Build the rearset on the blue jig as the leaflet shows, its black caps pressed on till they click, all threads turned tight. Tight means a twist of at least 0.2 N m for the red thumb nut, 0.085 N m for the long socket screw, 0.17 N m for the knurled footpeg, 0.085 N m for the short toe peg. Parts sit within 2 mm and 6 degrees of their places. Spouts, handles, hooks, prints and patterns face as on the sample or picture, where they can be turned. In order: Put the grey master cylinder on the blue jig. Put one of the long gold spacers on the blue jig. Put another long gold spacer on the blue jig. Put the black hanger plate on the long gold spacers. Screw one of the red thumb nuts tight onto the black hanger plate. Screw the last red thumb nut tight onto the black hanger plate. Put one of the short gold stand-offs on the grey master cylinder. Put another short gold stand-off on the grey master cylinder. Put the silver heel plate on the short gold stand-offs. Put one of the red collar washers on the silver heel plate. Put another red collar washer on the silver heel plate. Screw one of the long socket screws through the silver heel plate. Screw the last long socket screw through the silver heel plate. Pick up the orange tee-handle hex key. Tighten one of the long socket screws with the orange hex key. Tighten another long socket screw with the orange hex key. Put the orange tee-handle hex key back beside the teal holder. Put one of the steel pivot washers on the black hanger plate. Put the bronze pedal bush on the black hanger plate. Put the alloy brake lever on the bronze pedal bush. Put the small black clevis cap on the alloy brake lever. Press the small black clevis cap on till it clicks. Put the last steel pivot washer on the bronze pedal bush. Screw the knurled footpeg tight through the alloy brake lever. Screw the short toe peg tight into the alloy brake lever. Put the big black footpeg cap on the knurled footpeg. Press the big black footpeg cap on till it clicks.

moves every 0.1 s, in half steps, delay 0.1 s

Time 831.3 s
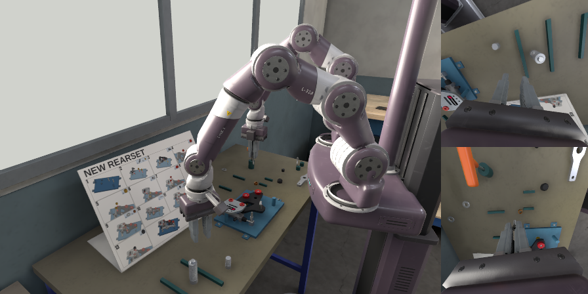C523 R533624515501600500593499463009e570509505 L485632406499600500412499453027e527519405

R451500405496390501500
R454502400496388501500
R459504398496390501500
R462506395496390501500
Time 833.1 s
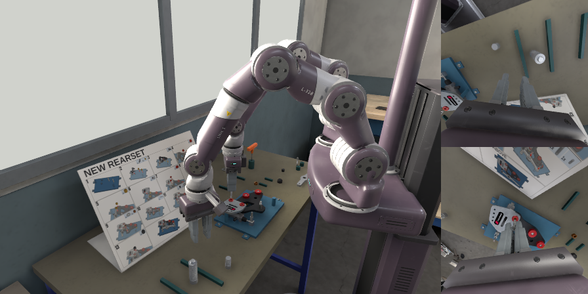C523 R510630462500600497494503600009e555520478 L485632405499600500412499453027e527519405

R503506501
R503508501
R503510501
R503510501
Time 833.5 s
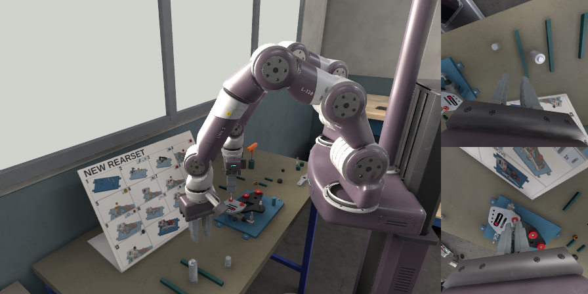C523 R510632462500600497494503600009e554521478 L485632405499600500412499453027e527519405

R503508501502500499500
R503508501
R503508501
R503508501501500502500
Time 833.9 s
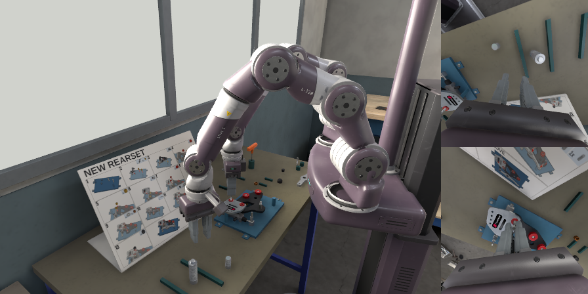C523 R510634462501600498495502600009e553523477 L485632405499600500412499453027e527519405

R501508502
R503508501
R503510501502500499500
R503510501
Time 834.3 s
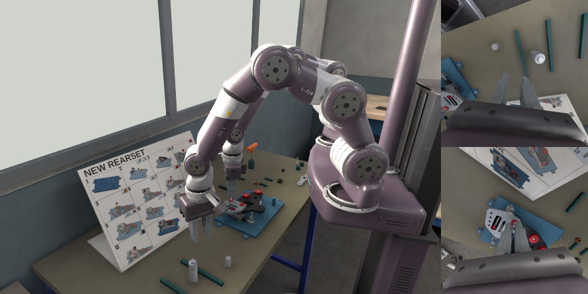C523 R510636462500600499495501600009e552524477 L485632405499600500412499453027e527519405

R503508501
R503506501
R503506501
R503506501
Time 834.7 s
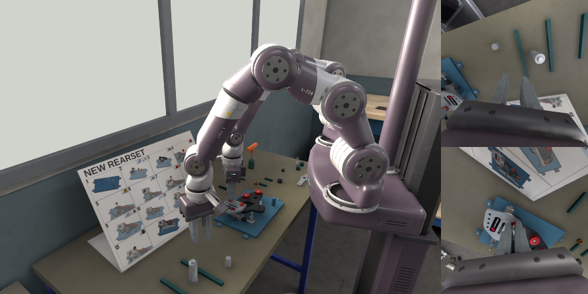C523 R510638462501600499494501600009e551525476 L485632405499600500412499453027e527519405

hold
R501500502
hold
hold
R501500502501550502500
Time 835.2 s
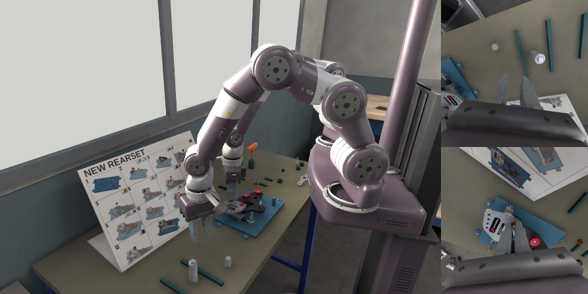C523 R510639462501600499494501600009e550526476 L485632405499600500412499453027e527519405

R503500501501600502500
R503500501500618500500
R503500501500618500500
R503500501500618500500
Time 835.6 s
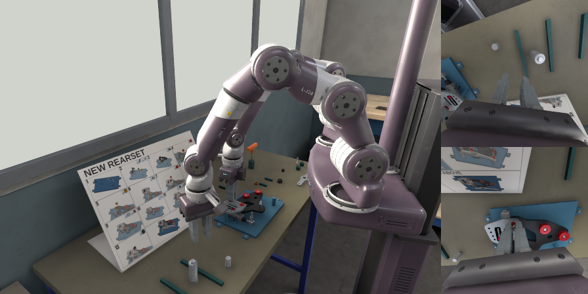C523 R510639462500600500560500580009e551526476 L485632405499600500412499453027e527519405

R503500501500618500500
R503500501499620498500
R503500501499620498500
R503500501500618500500
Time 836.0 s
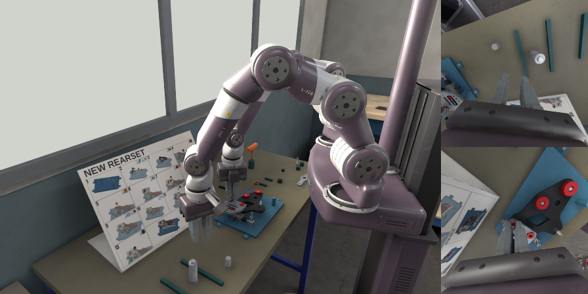C523 R510639462500600500600500505009e551526476 L485632405499600500412499453027e527519405

R503500501500620500500
R502500499500618500500
R502500499500618500500
R502500499500618500500
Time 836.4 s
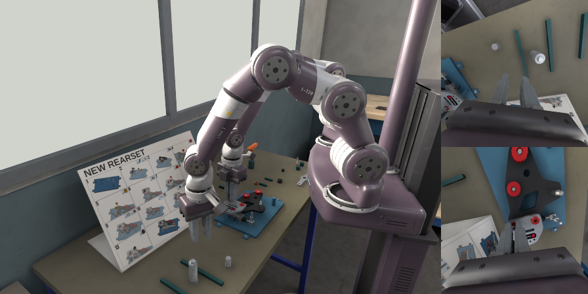C523 R510639462500600500566500425009e551526476 L485632405499600500412499453027e527519405

R502500499498618501500
R502500499498618501500
R502500499500618500500
R502500499500618500500
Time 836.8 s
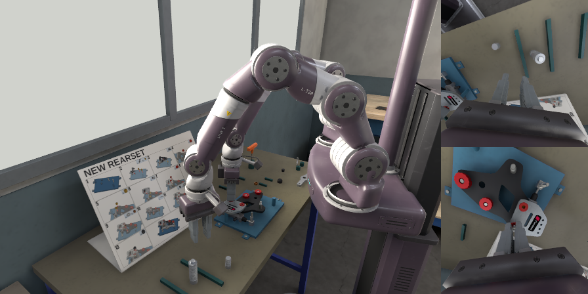C523 R510639462501600500483500401009e550526476 L485632406499600500412499453027e527519405

R502500499498618501500
R500500500498620501500
R500500500500620500500
R500500500501618502500
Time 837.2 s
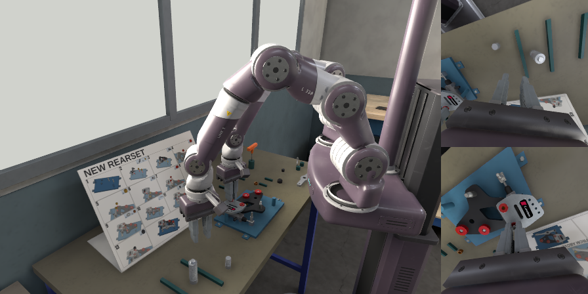C523 R510639462501600500413501451009e550526476 L485632405499600500412499453027e527519405

R500500500501618502500
R500500500499620503500
R500500500499618503500
R500500500500616500500
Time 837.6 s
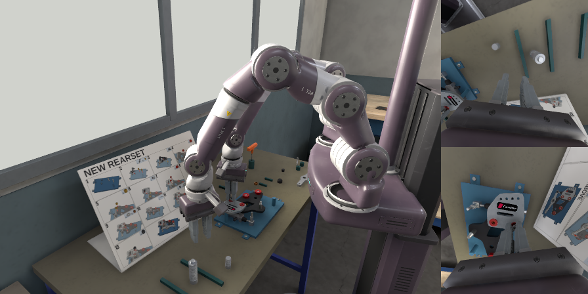C523 R510639462501600500407501537009e550526476 L485632405499600500412499453027e527519405

R501500502500610500500
R501500502501570502500
R501500502501526502500
hold
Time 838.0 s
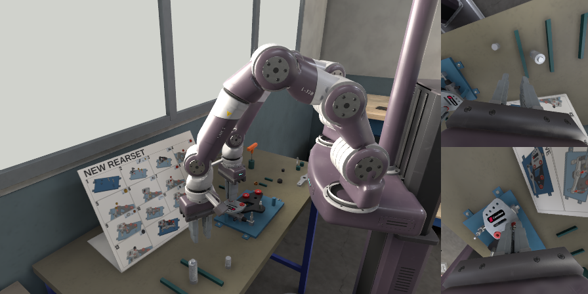C523 R510639462501600500447500585009e550526476 L485632405499600500412499453027e527519405

hold
R501500502500498500510
R501500502500498500509
hold
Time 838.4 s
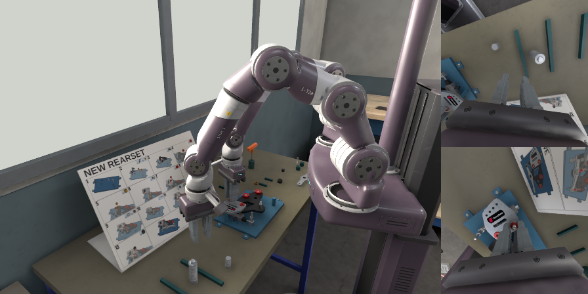C523 R510639462501600500447501585019e550526476 L485632405499600500412499453027e527519405

R502498499499500503500
R502498499499492503500
R503498501500450500500
R503498501500406500500
